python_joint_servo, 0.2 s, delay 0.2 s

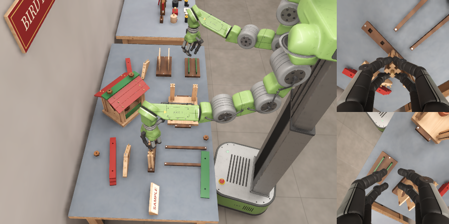R joints 10 -8 76 37 132 132 69, 528 -273 201, 0 0 -100, 60 80 0, 22, tips 18 -19 147, 18 19 146, -18 19 146, -18 -19 147. L joints 20 14 43 41 41 -119 -9, 559 371 130, 0 0 -100, -87 49 0, 0, tips 19 5 146, 18 -7 146, -18 -8 146, -18 7 146. Torso joints 823. Base. Camera 290 1022 1254, 17 -60 -78, -96 -29 1
right.servo_j([0.170, -0.135, 1.318, 0.641, 2.307, 2.298, 1.212])
right.gripper.move(0.022)
right.move_thumb(0.018, -0.019, 0.147)
right.move_index(0.018, 0.019, 0.146)
right.move_middle(-0.018, 0.019, 0.146)
right.move_ring(-0.018, -0.019, 0.147)
left.servo_j([0.349, 0.237, 0.744, 0.712, 0.708, -2.082, -0.160])
left.gripper.move(0.000)
left.move_thumb(0.019, 0.005, 0.146)
left.move_index(0.018, -0.007, 0.146)
left.move_middle(-0.018, -0.008, 0.146)
left.move_ring(-0.018, 0.007, 0.146)
torso.move(0.823)
base.move(0.000, 0.000, 0.000)

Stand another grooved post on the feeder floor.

right.servo_j([0.171, -0.136, 1.318, 0.642, 2.307, 2.298, 1.212])
right.move_index(0.018, 0.019, 0.147)
right.move_middle(-0.018, 0.019, 0.147)
left.servo_j([0.349, 0.215, 0.810, 0.713, 0.749, -2.153, -0.118])
left.move_thumb(0.018, -0.010, 0.137)
left.move_index(0.018, 0.016, 0.132)
left.move_middle(-0.018, 0.015, 0.133)
left.move_ring(-0.018, -0.017, 0.132)
